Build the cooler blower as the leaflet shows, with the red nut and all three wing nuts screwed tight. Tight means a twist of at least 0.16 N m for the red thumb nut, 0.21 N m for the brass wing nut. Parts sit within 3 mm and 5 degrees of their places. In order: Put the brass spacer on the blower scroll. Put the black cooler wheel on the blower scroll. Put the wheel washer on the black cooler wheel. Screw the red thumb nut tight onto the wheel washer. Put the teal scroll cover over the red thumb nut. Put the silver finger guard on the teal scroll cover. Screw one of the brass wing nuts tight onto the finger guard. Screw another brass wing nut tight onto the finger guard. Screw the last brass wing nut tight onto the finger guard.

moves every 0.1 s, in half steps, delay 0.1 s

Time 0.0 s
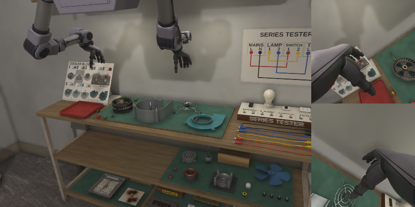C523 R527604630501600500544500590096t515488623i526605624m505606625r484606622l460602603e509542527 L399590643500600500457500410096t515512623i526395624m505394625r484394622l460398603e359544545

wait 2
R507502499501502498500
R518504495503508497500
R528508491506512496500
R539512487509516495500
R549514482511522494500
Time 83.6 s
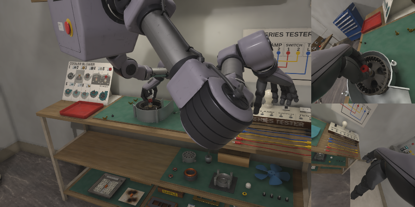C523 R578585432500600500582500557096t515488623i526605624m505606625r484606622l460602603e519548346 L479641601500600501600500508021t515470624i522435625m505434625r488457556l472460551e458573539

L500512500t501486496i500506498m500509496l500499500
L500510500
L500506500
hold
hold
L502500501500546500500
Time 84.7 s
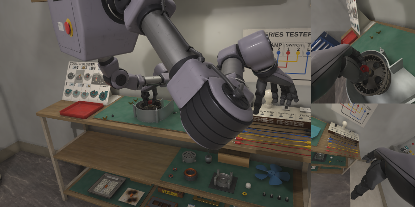C523 R578585432500600500582500557096t515488623i526605624m505606625r484606622l460602603e519548346 L479643600500600500573500432021t515470624i522435624m505434624r488457556l472459551e439584522

L501500498501614498500
L501500498501614498500
L499500497501616498500
L499500497501618498500
L498500499501614498500
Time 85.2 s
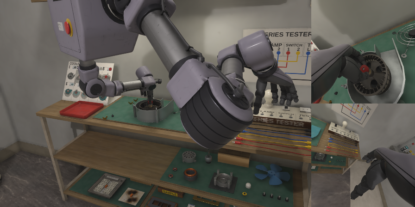C523 R578585432500600500582500557096t515488623i526605624m505606625r484606622l460602603e519548346 L479643600500600500480500402021t515470624i522435624m505434624r488457556l472459551e414585520

L498500499501616498500
L500500500499612497500
L500500500499612497500
L497500501498610499500
L497502501498610499500
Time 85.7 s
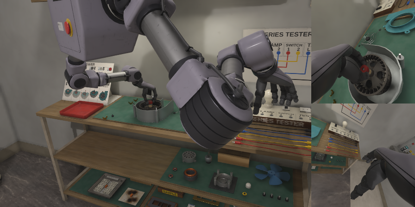C523 R578585432500600500582500557096t515488623i526605624m505606625r484606622l460602603e519548346 L479643600500600500406500466021t515471624i522435624m505435624r488457556l472459551e400576539

L499500502496610498500
L499500502496614498500
L499500502497614501500
L499500502497614501500
L499500502497616501500
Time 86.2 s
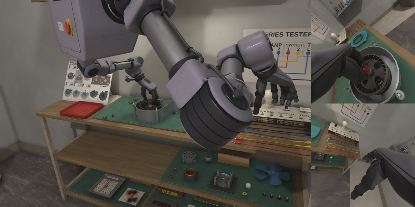C523 R578585432500600500582500557096t515488623i526605624m505606625r484606622l460602603e519548346 L478643600500600501421500561021t516471624i522435624m505435624r488457556l472459551e422570555

L499500502499612502500
L500498500498578504500
L501498498498534504500
Lt498486496i500506499
hold
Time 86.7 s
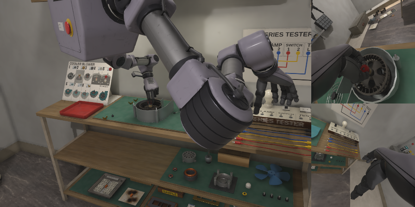C523 R578585432500600500582500557096t515488623i526605624m505606625r484606622l460602603e519548346 L478643600500600500475500597021t516470624i522435624m505435624r488457556l472459551e443565559

hold
hold
L503500499498492499500t500491498i500503500m500505499
L503500499500478500500t500498500i500501500m500501500
L502502501500442500500t501500500i500499500m500499500
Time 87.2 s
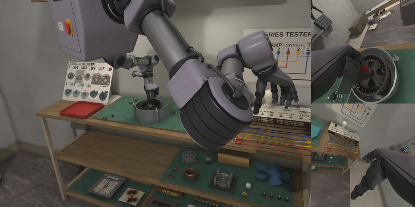C523 R578585432500600500582500557096t515488623i526605624m505606625r484606622l460602603e519548346 L478643600499600499471501596022t514471624i522435625m505434625r488457556l472459551e441566559

L501502498500410500500t500501500
L499500497500390500500i500499500m500499500
L499500497501388498500
L501500498499386497500
L499500497500388496500
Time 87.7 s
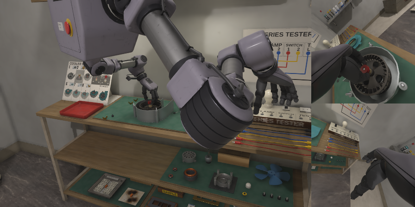C523 R578585432500600500582500557096t515488623i526605624m505606625r484606622l460602603e519548346 L479643600498600500409499542025t514473624i522433625m505434625r488457556l472459551e410572550

L502500496502388496500t501499499
L502502496501390498500i500501499
L503500499503392499500
L502500501503392499500
L503500499504392500500
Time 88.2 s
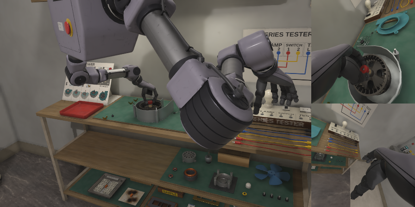C523 R578585432500600500582500557096t515488623i526605624m505606625r484606622l460602603e519548346 L479643600500600498414499448025t515473623i522434624m505433625r488457556l472459551e402579531

L502502501504386502500t500499500
L502502501504386502500m500501499
L501500503502388501500
L501500503501384503500
L501500503501388503500i500500501
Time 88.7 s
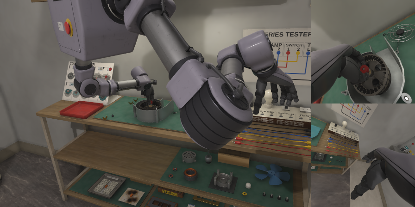C523 R578585431500600500582500557096t515488623i526605624m505606625r484606622l460602603e519548346 L479643600502600499498499400025t515473623i522434624m505433624r488457556l472459551e422586518

L502500501502386505500m500501500
L499500502500386504500
L501498503500386504500
L499498502498388504500i500501499m500502500
L500498500499386502500
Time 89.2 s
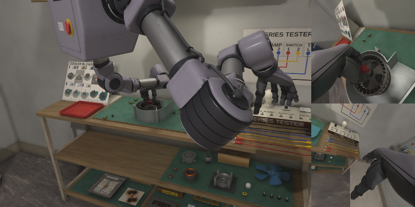C523 R578585432500600500582500557096t515488623i526605624m505606625r484606622l460602603e519548346 L479643600501600501584499446025t515473624i522433625m505433624r488457556l472459551e448581528

L499498502499390502500
L500498500498424504500
L501496498497466503500
hold
hold
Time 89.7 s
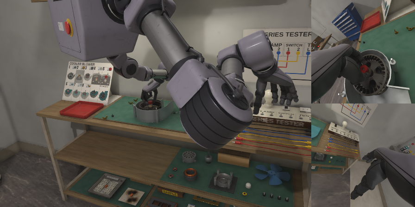C523 R578585432500600500582500557096t515488623i526605624m505606625r484606622l460602603e519548346 L479643601500600501600500508025t515473624i522434624m505433625r488457556l472459551e458573539

L500500500500508500500t500502501i500498501m500501500r500503508l501503507
L500500500500522500500t501495499i500501500m500502499r500503509
L501502498500556500500t501489497i500504499m500505498r500501504l500501503
L502500501500590500500t501485496i500506498m500507498r500500497l500499498
L500500500502608501500t500492498i500504499m500505498r500500497
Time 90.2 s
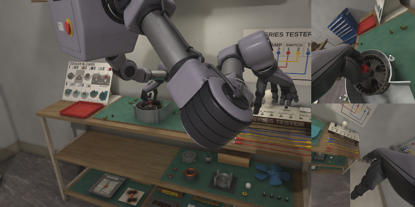C523 R578585432500600500582500557096t515488623i526605624m505606625r484606622l460602603e519548346 L479643600500600500598500480022t515470623i522433625m505434624r489459563l473462557e452579532

L500500500502612501500t501491498i500504499m500506498r500500497l500500498
L500500500500612500500t501489497i500505499r500499497l500499498
L500500500501614498500t501487497i500506499m500507498l500499498
L500500500501614498500r500499498l500499498
L500500500501612498500t501486497i500506499m500508498r500499498l500499498
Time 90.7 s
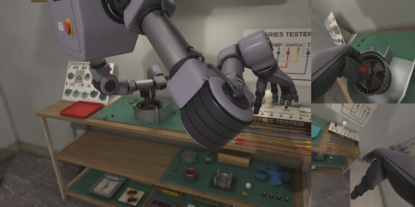C523 R578585432500600500582500557096t515488623i526605624m505606625r484606622l460602603e519548346 L479643600500600500535500406021t515470624i522434625m505434624r488459558l472461553e428586518

L500500500501612498500t501486496
L500500500501614498500
L500500500499612497500
L500500500499612497500
L500502500499610497500
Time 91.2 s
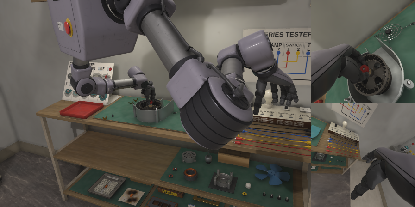C523 R578585432500600500582500557096t515488623i526605624m505606625r484606622l460602603e519548346 L479643600499600500439500421021t515470624i522435625m505435625r488458556l472460551e405582526

L500502500497608497500
L499500502496608498500
L499500502496606498500
L500500500496608498500
L502500501496610500500
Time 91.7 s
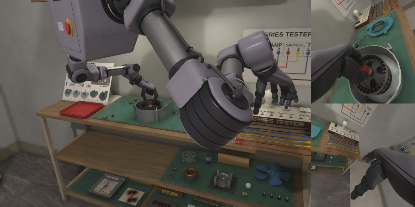C523 R578585432500600500582500557096t515488623i526605624m505606625r484606622l460602603e519548346 L478643600500600501400500506021t515471624i522435625m505435625r488458556l472460551e405573547

L502500501496614500500
L501500503497612501500
L501502503497612501500
L502500501497612501500
L501498498497576503500
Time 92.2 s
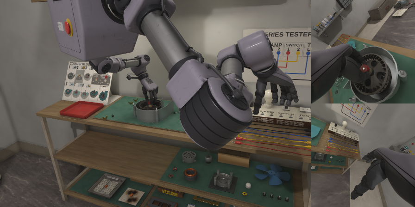C523 R578585432500600500582500557096t515488623i526605624m505606625r484606622l460602603e519548346 L478643601501600501452500588021t516470624i522434625m505435625r488458556l472460551e437567558

L502498496498534504500
Lt498487496i500507498m500508497r500499500
hold
Lt499488497i500505499m500507498
L501500498497494501500t500495499i500502500m500503499
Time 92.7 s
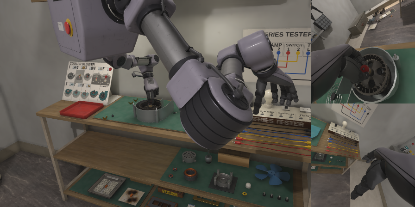C523 R578585432500600500582500557096t515488623i526605624m505606625r484606622l460602603e519548346 L478643600500600500475500597021t515471624i522435625m505435625r488457556l472460551e443565559

L503500499498484499500t501500500i500499500m500499500r500501500
L502502501500450500500
L500502500502414501500t501500500i500499500m500499500
L497500497500394500500i500499500m500498500
L497500497499388497500
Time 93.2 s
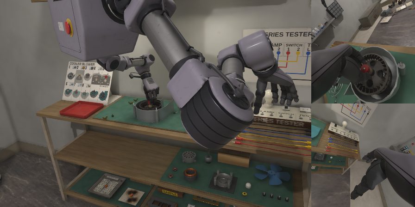C523 R578585432500600500582500557096t515488623i526605624m505606625r484606622l460602603e519548346 L479643601498600500436499577025t515473624i522432625m505434625r488458556l472460551e424570555

L499500497499388497500
L502500496501388498500t501500499
L502500496502388496500i500501500
L502500496502390496500
L503500499502394496500t500499500
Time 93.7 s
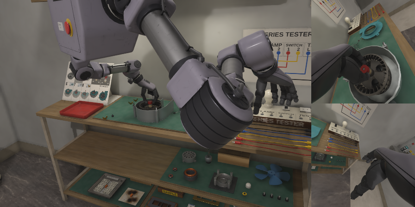C523 R578585432500600500582500557096t515488623i526605624m505606625r484606622l460602603e519548346 L479643600499600499401499488026t516473623i522433625m505432625r488458556l472460551e401575540

L504500500503392499500
L503500499503390499500
L502500501502388501500
L502500501502386501500
L504500502504384502500
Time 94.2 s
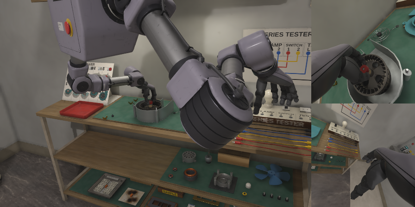C523 R578585432500600500582500557096t515488623i526605624m505606625r484606622l460602603e519548346 L479643600501600498455499411026t516473624i522433625m505432625r488458556l472460551e412584521

L501500503503386503500
L501500503501386503500
L501500503501386503500
L501500503501386503500
L501498503500388504500
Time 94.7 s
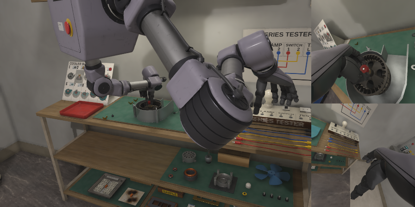C523 R578585432500600500582500557096t515488623i526605624m505606625r484606622l460602603e519548346 L479643600502600500552499415026t516473624i522433625m505432625r488458556l472460551e437585521

L501498503500386504500
L499498502498388504500
L497498501499388502500m500501500
L498496499498416504500
L498496499498458504500
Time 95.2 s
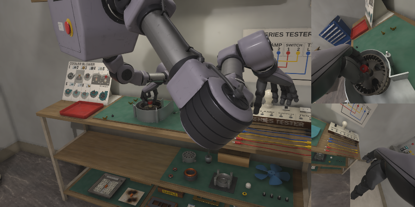C523 R578585432500600500582500557096t515488623i526605624m505606625r484606622l460602603e519548346 L479643601501600502600499497025t516472624i522433625m505432625r488458556l472460551e457574538

hold
hold
Lt499502501i500499500r500501502l500501502
L500500500500506500500i500503500m500503500r500502510l501503508
L500500500500520500500i500504500m500505500
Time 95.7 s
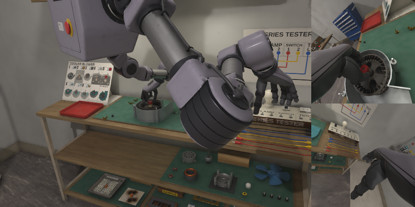C523 R578585432500600500582500557096t515488623i526605624m505606625r484606622l460602603e519548346 L479643601499600501600501507026t516474624i522433625m505433625r488459558l472461553e458573539

L501500498498556499500t500501500i500504500m500502500
L503502499500592500500t500496499i500501499
L503502499500610500500t501489498i500504499m500504498r500500499l500499499
L503500499501614498500t501484496i499507498m500507497r500500497l500500497
L502500501501612498500t501484496i499509498m500508497
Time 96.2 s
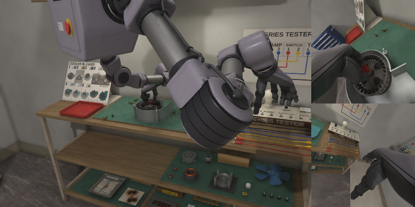C523 R578585431500600500582500557096t515488623i526605624m505606625r484606622l460602603e519548346 L479643600500600500583500444022t516471624i522434625m505435625r489460565l473462558e443583525

L500500500503614499500m500509497r500500497l500500498
L500500500503614499500r500500497l500500498
L501500498501614498500t501484495l500500498
L501500498501612498500r500500497l500500498
L500500500499614497500
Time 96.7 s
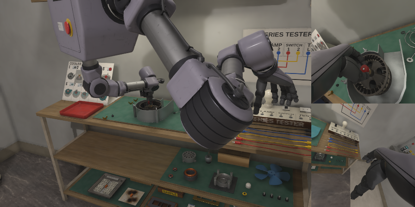C523 R578585432500600500582500557096t515488623i526605624m505606625r484606622l460602603e519548346 L479643600500600500495500400021t515471624i522435625m505436625r489460561l473463554e417586518

L500500500499612497500r500499497l500499498
L500500500499612497500
L500500500498610499500
L500500500498606499500r500499499l500499499
L500500500498606499500
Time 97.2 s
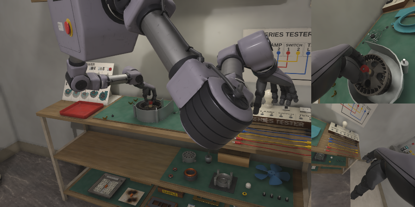C523 R578585432500600500582500557096t515488623i526605624m505606625r484606622l460602603e519548346 L479643600499600500413500451021t515471624i522436625m505436625r488459557l473462552e401578535

L499500502496606498500
L499500502496608500500t502484495m500507497r500499499l500499499
L499500502496612500500
L499500502496614500500
L499500502497612501500
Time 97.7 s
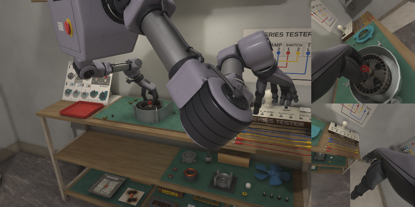C523 R578585432500600500582500557096t515488623i526605624m505606625r484606622l460602603e519548346 L479643600500600501411499545021t516471624i522435625m505436625r488457556l472460551e416571553

L499500502497614501500
L500500500499612502500
L501498498497578503500t499486496i499510497
L501498498497536503500
hold
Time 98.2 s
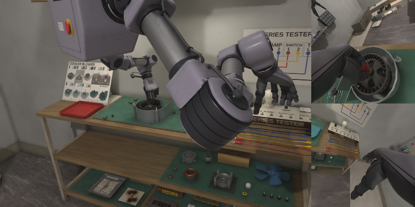C523 R578585432500600500582500557096t515488623i526605624m505606625r484606622l460602603e519548346 L479643600501600500474500597021t516471624i522435625m505436625r488457556l472460551e444565559

hold
L500498500501492503500t500487497i499508498m500506498
L500498500499478502500t500494499i500503499m500503499
L500500500500442500500t501500500i500499500m500499500
L500500500500408500500t501500500
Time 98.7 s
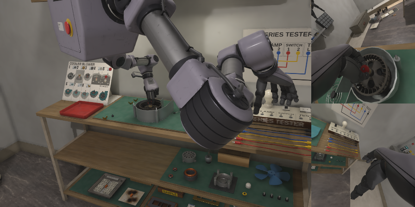C523 R578585432500600500582500557096t515488623i526605624m505606625r484606622l460602603e519548346 L479643600499600500464500593022t515472624i522435625m505435625r488457556l472460551e437567558

L499500497500392500500t500501500i500499500
L501500498499390497500m500500499
L501500498499386497500t500501500i500499500m500499500
L500500496499386497500t500500499m500499500
L502500496501388498500
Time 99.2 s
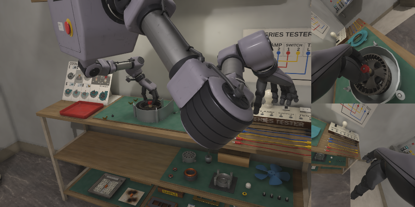C523 R578585432500600500582500557096t515488623i526605624m505606625r484606622l460602603e519548346 L479643600499600499403499524026t515473624i522432625m505433625r488457556l472460551e406573547

L503500499502390496500m500499500r500501502l500501501
L503500499503392497500
L503500499503392499500
L503500499502390501500
L504502502502388501500t500500501r500501503l500501503
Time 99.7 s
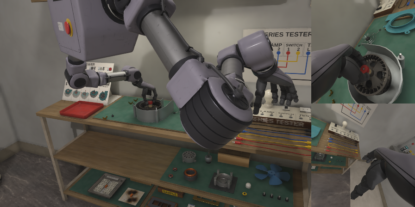C523 R578585431500600500582500557096t515488623i526605624m505606625r484606622l460602603e519548346 L479643600501600498426500433027t515474623i522432625m505432625r488458558l472461552e405581527

L502502501504384502500
L502502501504386502500l500500502
L502500501501388503500r500500502l500500502
L501500503501386503500t500501500r500501503l500500503
L503500503501386503500r500501504l500501504
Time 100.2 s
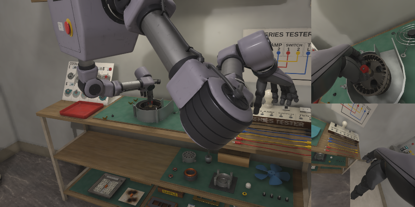C523 R578585432500600500582500557096t515488623i526605624m505606625r484606622l460602603e519548346 L479643600502600500518499402027t515474624i522432625m505432625r489459561l473462555e427586519

L502500501500386504500r500501503
L502498501498386504500r500500502
L499498502498386504500l500500501
L499498502498384504500r500500501
L499498502498390504500
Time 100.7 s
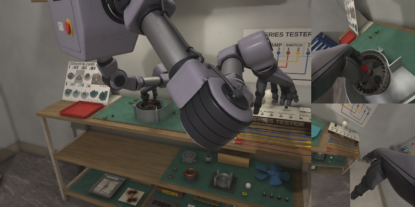C523 R578585432500600500582500557096t515488623i526605624m505606625r484606622l460602603e519548346 L479644601502600501593499464028t515475624i522432625m505432625r489460565l473462559e452578532

L498496499498424504500
L498496499498466504500
hold
hold
L500498500500508500500t500499500i500501500
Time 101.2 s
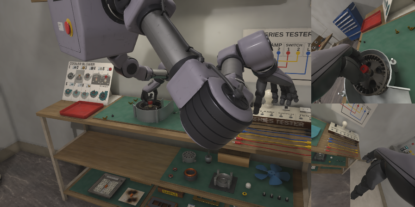C523 R578585432500600500582500557096t515488623i526605624m505606625r484606622l460602603e519548346 L479643601499600501600500508028t515475624i522432625m505432625r489460566l473462559e459572540

L500500500500522500500t500495500i500504500m500504500
L501502498498558499500i500505500
L501502498500592500500t500495500i500505500m500499500
L502502496500608500500t500497499i500502499m500502499
L502502496500612500500t500490497i500504498m500505498r500499498l500500498
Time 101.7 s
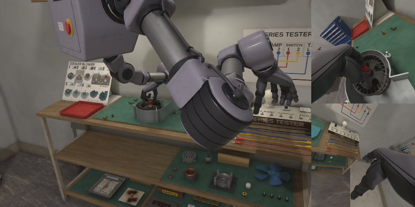C523 R578585432500600500582500557096t515488623i526605624m505606625r484606622l460602603e519548346 L479643601500600501592500461023t515472625i522435626m505433625r489460566l473462559e448581528

L499502497500614500500t501484495i499508497m500508497r500500497
L499500497503612499500i499509497m500508497r500500497l500500497
L498500499501612498500i499509498r500500497
L498500499501612498500t500485495r500500497l500500498
L498500499501614498500r500500497l500500498
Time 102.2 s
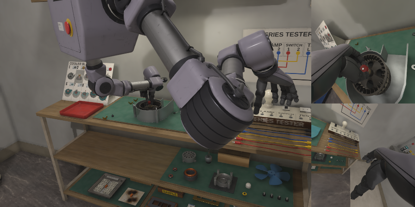C523 R578585432500600500582500557096t515488623i526605624m505606625r484606622l460602603e519548346 L480643600500600499517500401021t516470624i522436625m505434625r489460562l473462556e423586518

L496500498501616498500r500499497l500500498
L497500501501614498500
L497500501499614497500r500499498l500499498
L497500503499610497500
L497500503499608497500m500507498r500499498l500499498
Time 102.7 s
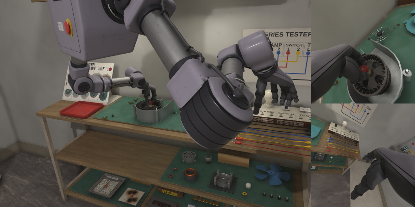C523 R578585432500600500582500557096t515488623i526605624m505606625r484606622l460602603e519548346 L479644599500600500424500435021t515471624i522436625m505434624r488459558l473462553e403580530

L498500504498606499500
L498498504498608499500
L498498504498610499500r500499499l500499499
L500500504498614499500
L500500504498614499500
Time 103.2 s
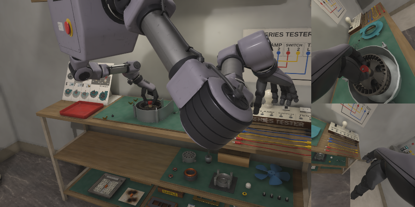C523 R578585432500600500582500557096t515488623i526605624m505606625r484606622l460602603e519548346 L478644600499600500403499526021t515471624i522436625m505435625r488457556l472461551e410572550

L502500505498614499500
L502500505497612501500
L503498503499612502500
L504498502497580501500
L504498500
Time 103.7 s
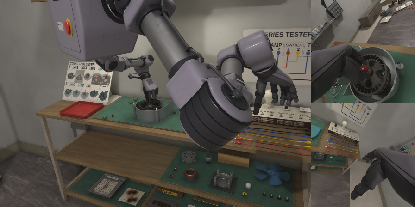C523 R578585432500600500582500557096t515488623i526605624m505606625r484606622l460602603e519548346 L478644600500600500468500595021t516470624i522435625m505434625r488457555l472460551e442565559

L504498500499508502500
hold
hold
L504498500500492500500t500487496i500507498m500506498
L503500499500478500500t500494499i500503499m500502499
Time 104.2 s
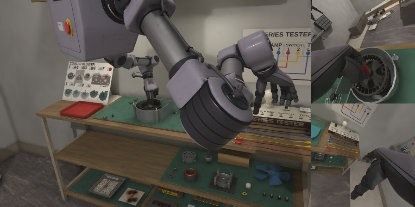C523 R578585432500600500582500557096t515488623i526605624m505606625r484606622l460602603e519548346 L478644600499600500475500597021t516470624i522436625m505434625r488457555l472460551e444565559

L503500499500442500500t500501500i500499500m500499500
L503500499500408500500
L501500498501390498500i500499500m500499500
L501498498499388497500t500501500m500499500
L502498496499388497500i500499500
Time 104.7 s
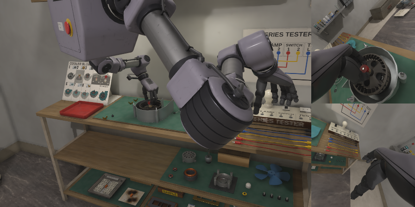C523 R578585432500600500582500557096t515488623i526605624m505606625r484606622l460602603e519548346 L478644600499600500420499560025t515473624i522433625m505433625r488457555l472460551e416571553

L501500498499386497500
L501500498501386498500
L503500499502388496500r500500501
L505500498503392497500i500499500r500501502l500501502
L503500499503390499500t500501500r500502505l500501504
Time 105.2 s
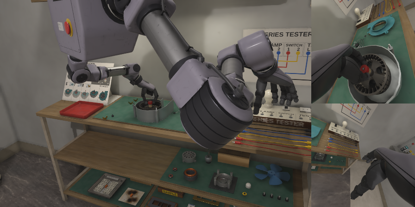C523 R578585432500600500582500557096t515488623i526605624m505606625r484606622l460602603e519548346 L479643600500600499406499465026t516473624i522432625m505432625r488457556l472460551e401578535

L503500499503390499500r500501505l500501504
L502500501503388499500r500501505l500501504
L502500501502386501500r500501504l500501504
L504500502502384501500r500501503
L504500502501386503500
